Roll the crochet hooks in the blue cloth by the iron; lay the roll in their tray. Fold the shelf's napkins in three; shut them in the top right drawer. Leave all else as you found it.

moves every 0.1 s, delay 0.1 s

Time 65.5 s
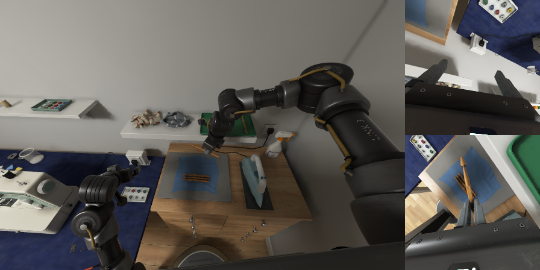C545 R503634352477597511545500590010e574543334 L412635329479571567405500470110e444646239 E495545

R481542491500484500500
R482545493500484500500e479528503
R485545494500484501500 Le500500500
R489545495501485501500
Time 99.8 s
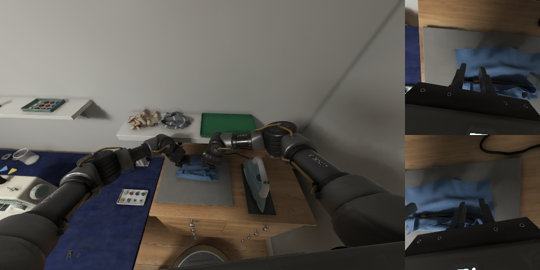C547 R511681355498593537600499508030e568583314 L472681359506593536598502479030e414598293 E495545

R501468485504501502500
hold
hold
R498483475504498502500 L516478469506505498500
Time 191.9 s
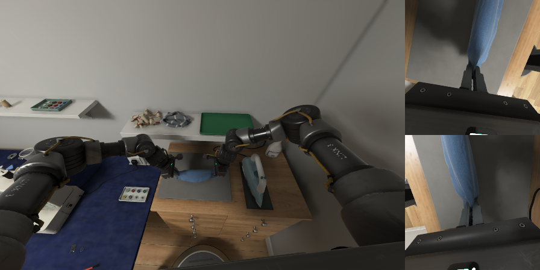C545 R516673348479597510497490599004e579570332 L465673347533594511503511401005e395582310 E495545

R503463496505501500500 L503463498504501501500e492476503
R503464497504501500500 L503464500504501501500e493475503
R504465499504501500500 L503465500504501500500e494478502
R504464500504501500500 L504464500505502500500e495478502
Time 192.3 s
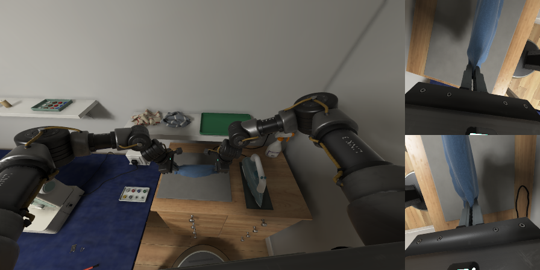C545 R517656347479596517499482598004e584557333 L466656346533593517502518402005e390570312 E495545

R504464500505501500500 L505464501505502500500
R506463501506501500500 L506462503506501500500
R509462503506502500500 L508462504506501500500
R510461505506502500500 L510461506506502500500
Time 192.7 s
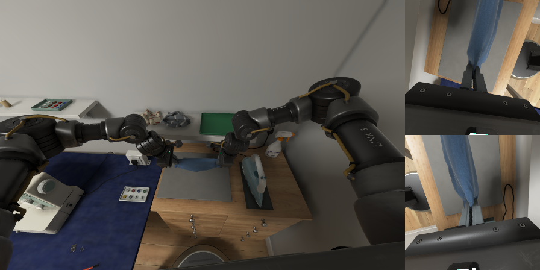C545 R519643347479595524500475597004e587548332 L468642347533592523500525403005e389563312 E495545

R512461506506502500500e511466493 L512460509506502500500
R513462507506501499500e510468492 L513462510506502500500
R514464508506501499500e512473491 L514464511506501500500
R514468508506502500500e514478491 L514468512506501500500
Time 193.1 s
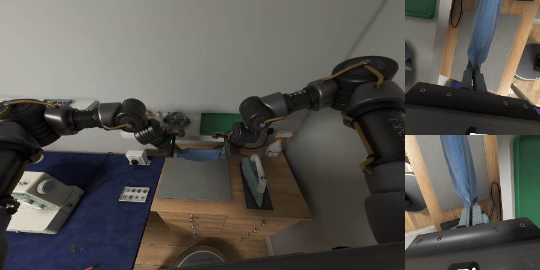C545 R525625350480592534502466594004e593533329 L474624351534589531498534406005e392551315 E495545

R515471509506502500500 L515471514507502500500
R516477511505501500500 L516476515506502500500
R516480514505501500500 L517479517505501500500
R517482519505501499500 L518482521505500500500
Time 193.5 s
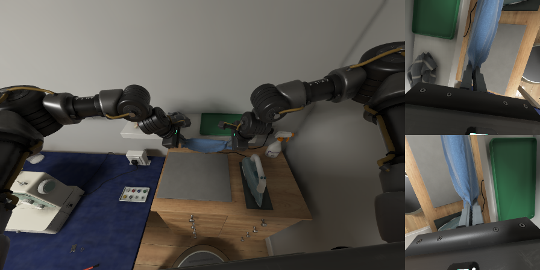C545 R531615355481589541504459591004e600527324 L480614357534586537495541409005e398545317 E495545

R519483524505501499500 L519484525505500499500
R521485528505501500500 L521485529505501499500
R522487531505501500500 L522486531505501500500
R522488534505500500500 L522488534505500500500
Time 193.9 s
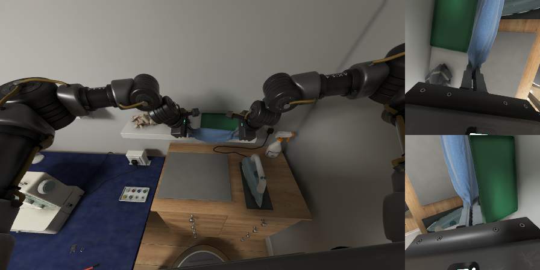C545 R540608366482586548505452588004e608526320 L489608369535583543495547412005e407542320 E495545

R521491534505500500500 L521491534505500500500
R520494534505501500500e511503494 L519494534505500499500
R518497533504501500500 L517496533505501499500
R516498532504500500500 L516499533504501499500
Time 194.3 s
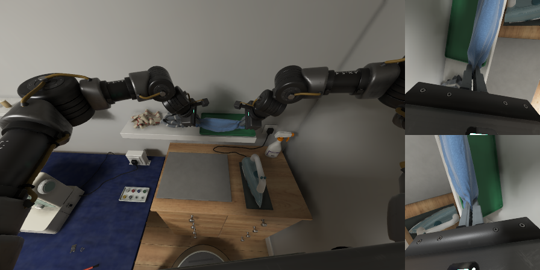C545 R548605380482583553505447585004e612528318 L497605383536580547495553415005e418542322 E495545

R515501532503500500500 L515501533503500500500
R516503533503500499500 L515503533503499500500
R515505533503500500500 L515505533503500500500
R514506533503500500500 L514507533503500500500
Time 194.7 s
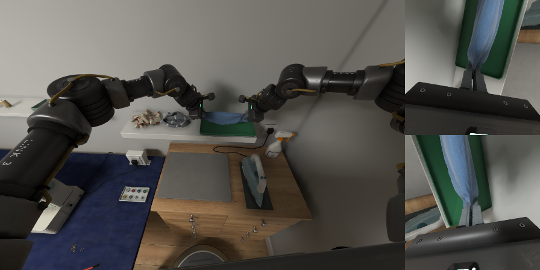C545 R555606394483581556505444583004e613532319 L504606397536578550495556417005e431544324 E495545

R513507531503500500500 L512508531503500500500
R510507526 L509507526
R506506518502500500500 L506506519502500500500
R503502510 L503504510
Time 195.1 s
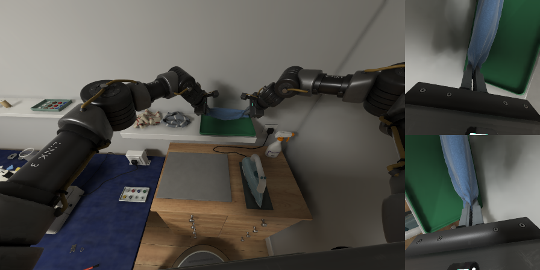C545 R559610405483580558505442581004e611536321 L508609408536577552494558419005e444547323 E495545

hold
hold
hold
hold
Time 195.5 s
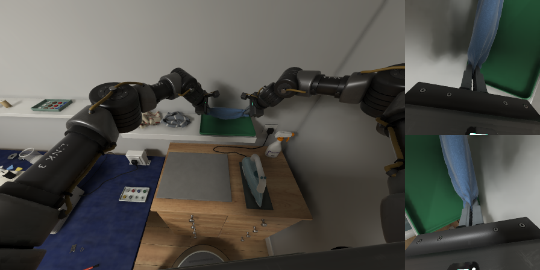C545 R559610406483579559505441581004e611536321 L508609409536577553494558419005e446548323 E495545

hold
hold
L500501500
hold
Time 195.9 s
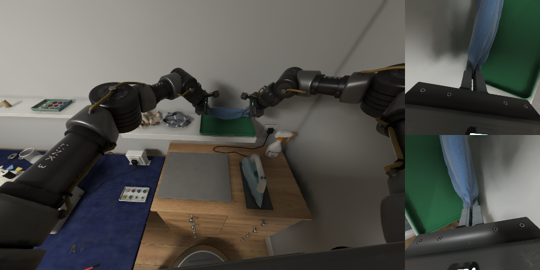C545 R559610406483579559505441581004e611536321 L508609409536577553494558419005e446548323 E495545

hold
hold
R501504503 L500503503501500500500
R502508505501500500500 L502508505
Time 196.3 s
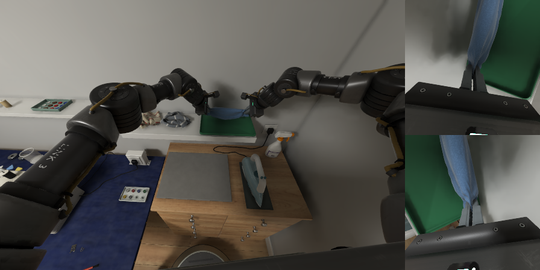C545 R559610406483579559505441581004e611536321 L508610409536577553494559419005e446548323 E495545

R503513506 L503512506
R503514505501500500500 L504513506501499499500
R503513503501500500500 L502513503
R501510500 L501512500501500500500
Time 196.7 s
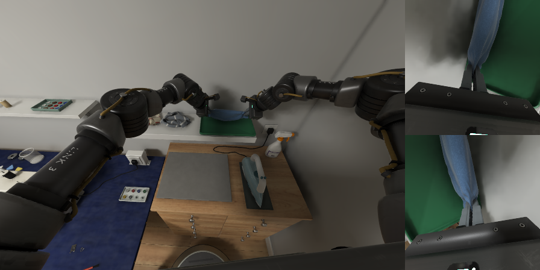C545 R560615408483579559505441580004e610539322 L509615412536576554495559420005e450552323 E495545

R500508493500500500500 L499509493
R498507487498500500500 L499508487498500500500
R498506483496500500500e502495498 L498506484496500500500
R498505483494500500500e500494499 L499505483494500500500
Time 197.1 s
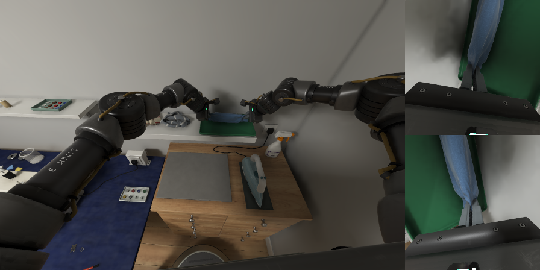C545 R560619404483580557505443582004e611540322 L509619408536577552495557418005e447554323 E495545

R499506484493500501500 L499505484493500501500
R499505486492500501500 L499505486491500501500
R500505488491500500500 L500505488490500501500
R500504490490500500500 L499504489490500501500
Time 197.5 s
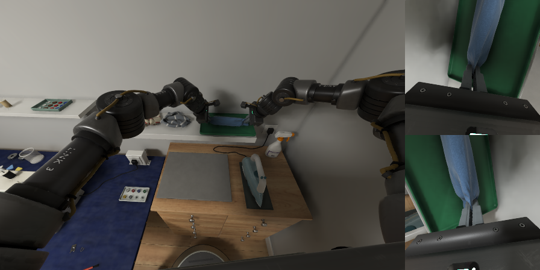C545 R560621399482585549505451587004e611540321 L509621403535582544495549413005e447553323 E495545

R500505491490500500500 L499505490491500501500
R499504492490500501500 L498505492491500501500
R499504493491500501500 L499506493490500501500
R500504494491500500500 L500504494491500500500e534503491
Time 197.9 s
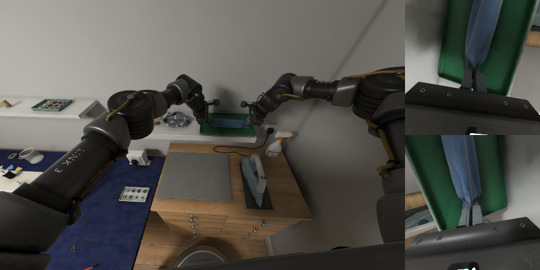C545 R560623395481591536506465593004e608539323 L509623399535589531494535406005e459553321 E495545

R501503496493500500500 L501502496493500500500
R500502497495500500500 L500501498495500501500
R499501498497500500500 L500500498
L499499499
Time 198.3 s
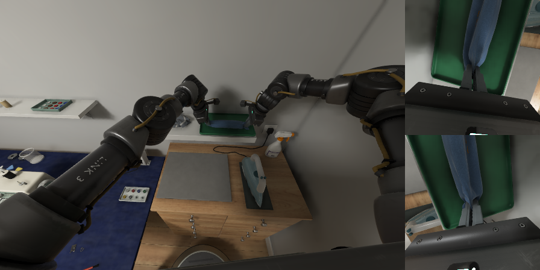C545 R560624394481594529506472596004e605539325 L509624397534591524494528404005e467555318 E495545

hold
hold
hold
hold
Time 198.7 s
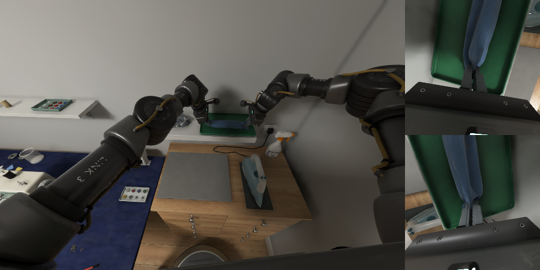C545 R560624394481594528506472596004e605539325 L509624397534591524494528404005e467555318 E495545

hold
R500500500
R500500500500500500510 L500500500500500500508
R500501500500500500503
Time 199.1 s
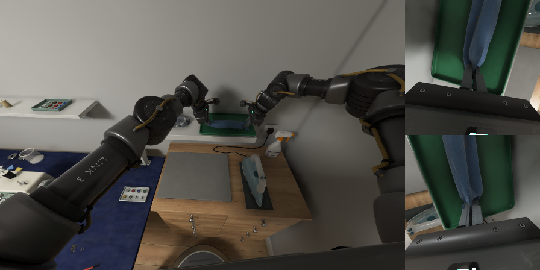C545 R560624394481594528506472596008e605539325 L509624397534591524494528404006e467555318 E495545

L500500499500500500510e497498502
R500499500500500500497 L500500499500500500504e493496503
R500499500 Le494496503
hold
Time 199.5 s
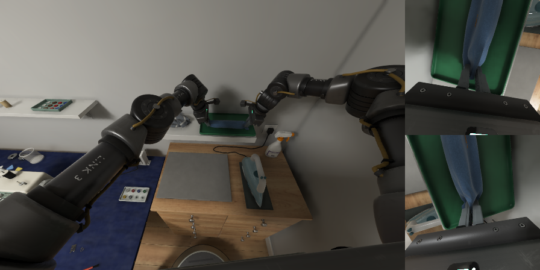C545 R560624394481594528506472596009e605539325 L509624397534591524494528404010e466554319 E495545

hold
L500500500
R500500500500500500507 L500500500500500500507
R500499500 Le497498501
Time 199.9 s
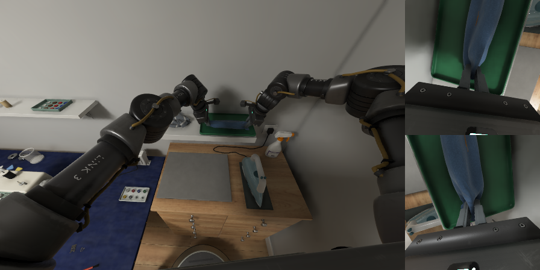C545 R560624394481594528506472596018e605539325 L509624397534591524494528404014e465554319 E495545

hold
L499499500
R499499500500500500507 L500499500500500500507
L500499500e494496501
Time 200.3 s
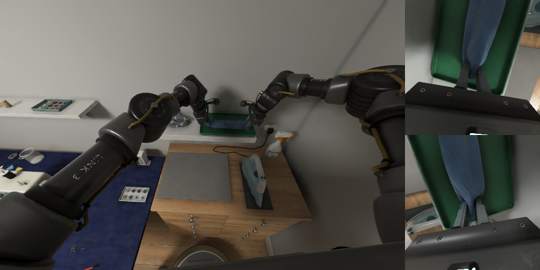C545 R560624394481594528506472596024e605539325 L509624397534591524494528404023e464553319 E495545

R500499500501500500507 L500499500500500500507e492494503
L499499500501500499500e491497502
R499499499501500500507 L499498500501500499507e494498502
R500498499 L500498499501500500500
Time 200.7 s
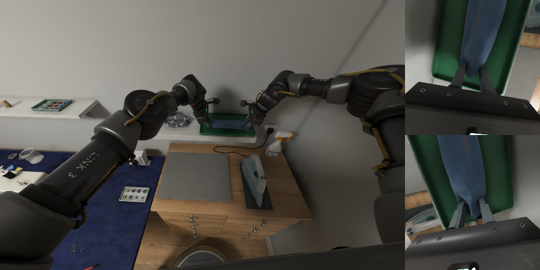C545 R560623394481594529506471596038e605538325 L509623397535590525494528404038e461551320 E495545

R501497500501500500507 L500497499501500500507
R502493499502500500500 L499494499502500500500
R502489498503500500505 L497489498503500500505
R502485496504500499500 L495484496504500500500
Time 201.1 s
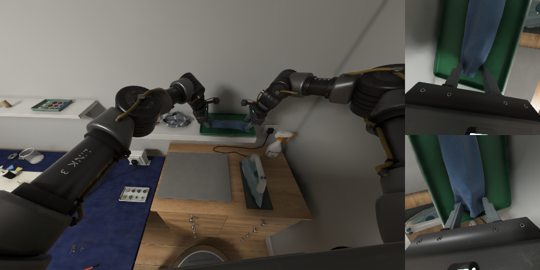C545 R560621394481593532506469595050e607537323 L508621397534590527494531405050e455548321 E495545

R503482495504500499500 L494481495504500500500
R503481494504500500500 L495481495504500499500
R503483494504500500500 L497483495504500499500
R504485494504500500500 L497484495504500500500
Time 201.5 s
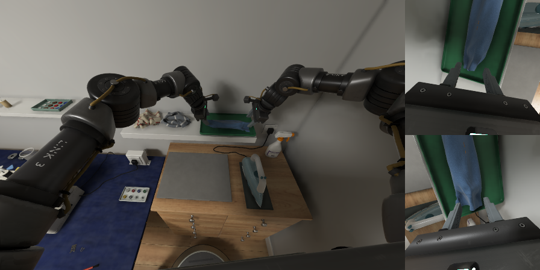C545 R562614392481591537506463593050e612533320 L507613395535588533495537407050e445542323 E495545

R503486495503500500500 L498486495503500500500
R502488496502500500500 L498488496502501500500
R500492497502500500500 L498492497501501500500
R499496498 L498496498501500500500
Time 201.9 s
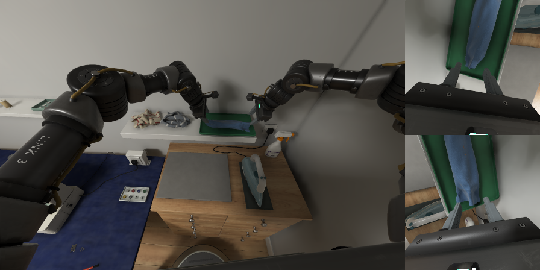C545 R563609390482589541506459591050e615531317 L505608393535587536494540409050e440538323 E495545

hold
hold
hold
L497498498499497498500
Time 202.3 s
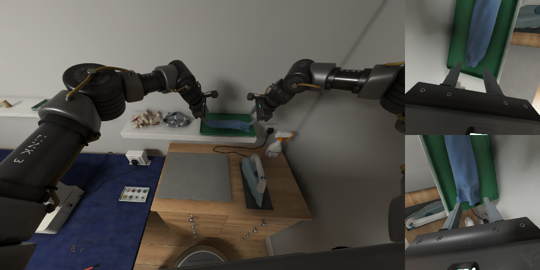C545 R563609390481589541506459591050e615531317 L505608393535586536494541409050e439537323 E495545

L492495496499493497500
L486492495499490496500
L482490494500488495500
L480490494499486494500
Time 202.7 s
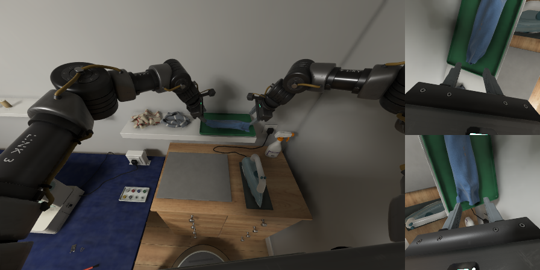C545 R562609390481589541506459591050e615531317 L501605391535585540509540409050e431536323 E495545

L481490495499485493500
L481491496499485493500
R501500500 L482492495499486494500
L481493496499486494500
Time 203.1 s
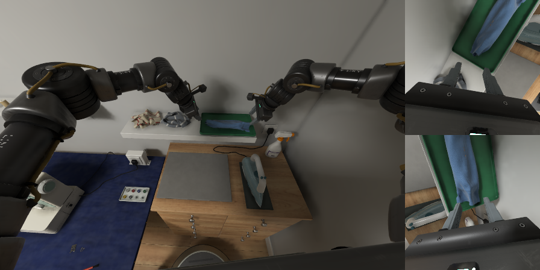C545 R563609390481589541506459591050e615531317 L493602389534582546532536412050e420536322 E495545

L482493497499486494500
L481495498498485494500
L481495499499485494500
L481497500499486494500
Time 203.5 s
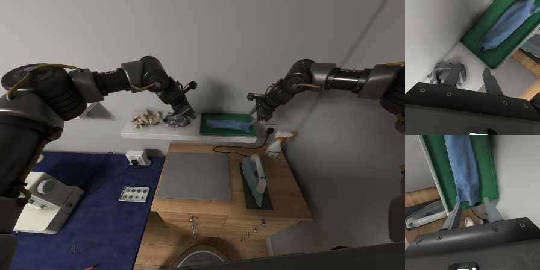C545 R563609390481589541506459591050e616531317 L485599389530580552553531421050e412537321 E495545

L481497500499486494500
L481498500499486494500
L481499501499486494500
L480500502499485494500
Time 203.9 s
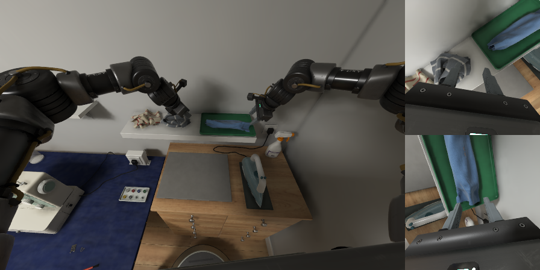C545 R563609390481589541506459591050e616531317 L478598389527578556568526431050e407538319 E495545

L481500503499485494497
L481500503499486494500
L481501503499486494500
L480501504499486494500
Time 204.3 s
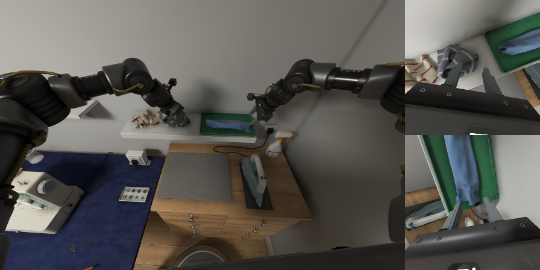C545 R563609390481589541506459591050e615531317 L469598390521577560585517449047e401540318 E495545

L481501505499485493500
L481502506499485494500
L481503506499485494497
L481503506499486494500
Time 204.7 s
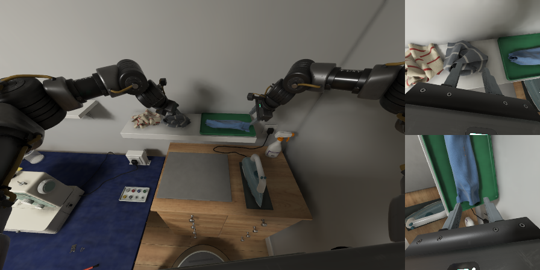C545 R563609390481589541506459591050e616531317 L462599392516577562594509466044e399541317 E495545

L482503507499487494500
L486503506499490496500
L489503504499492497500
hold
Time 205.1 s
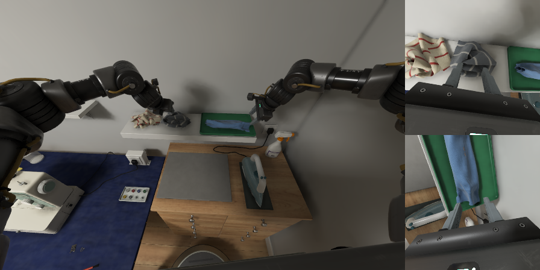C545 R563609390481589541506459591050e616531317 L455601395510577563599500484044e397543317 E495545

L498500500500498499500
hold
L500500500
hold
L498501505
